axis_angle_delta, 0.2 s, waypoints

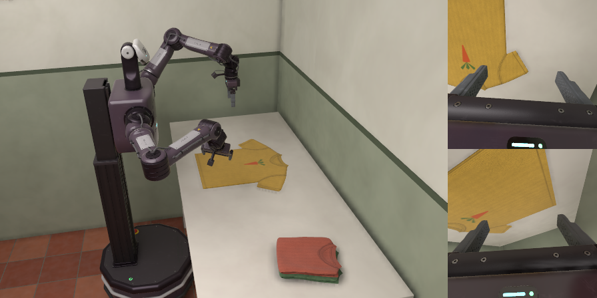R 403 -159 152, 6 66 -75, -95 28 17, 110. L 523 200 265, 0 0 -100, 0 100 0, 110. Base. Camera 243 -1749 1087, 10 86 -49, 99 -13 -2

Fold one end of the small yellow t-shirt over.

right position: -1.6 2.2 -1.4; rotation: -0.64 0.02 0.76 7.9
left position: 0.0 0.0 0.0; rotation: -0.80 -0.60 -0.03 0.1
base: 0.0 0.0 0.0
